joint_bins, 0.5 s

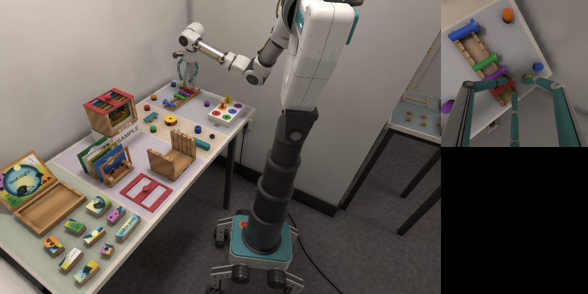R joints 11 27 18 89 19 -92 70, 490 -611 874, 23 -14 -96, 2 -99 15, 36, tips 0 -25 200, 21 12 199, -21 12 199. Torso joints 513. Base. Camera 180 680 1595, 5 -74 -68, -99 -11 4

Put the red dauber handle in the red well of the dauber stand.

179 141 99 50 141 108 117 52 128 128 128 128 128 128 128 128 128 128 128 128 128
